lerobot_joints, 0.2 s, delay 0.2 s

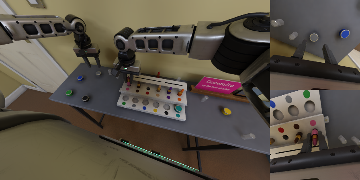R joints 94 -15 -104 68 99 -77 77, 394 149 83, 0 0 -100, -8 100 0, 19. L joints 101 67 -112 93 -87 78 -136, 445 389 84, 0 0 -100, -32 95 0, 48. Torso joints 421. Base. Head 18 55. Camera 109 22 443, 54 18 -82, 31 -95 0
{"right_j1.pos": 93.9, "right_j2.pos": -14.8, "right_j3.pos": -103.9, "right_j4.pos": 68.2, "right_j5.pos": 99.2, "right_j6.pos": -77.5, "right_j7.pos": 76.9, "right_grip.pos": 17, "left_j1.pos": 100.6, "left_j2.pos": 67.2, "left_j3.pos": -111.8, "left_j4.pos": 93.4, "left_j5.pos": -86.7, "left_j6.pos": 78.0, "left_j7.pos": -136.1, "left_grip.pos": 44, "t1.pos": 421.5, "forward.pos": 0.0, "left.pos": 0.0, "turn_left.pos": 0.0, "pan.pos": 17.9, "tilt.pos": 55.1}

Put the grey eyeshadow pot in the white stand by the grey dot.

{"right_j1.pos": 93.0, "right_j2.pos": -15.0, "right_j3.pos": -104.5, "right_j4.pos": 67.7, "right_j5.pos": 98.6, "right_j6.pos": -76.9, "right_j7.pos": 77.2, "right_grip.pos": 12, "left_j1.pos": 96.3, "left_j2.pos": 66.0, "left_j3.pos": -112.6, "left_j4.pos": 92.4, "left_j5.pos": -88.2, "left_j6.pos": 73.2, "left_j7.pos": -135.2, "left_grip.pos": 44, "t1.pos": 421.5, "forward.pos": 0.0, "left.pos": 0.1, "turn_left.pos": 0.0, "pan.pos": 17.8, "tilt.pos": 54.9}
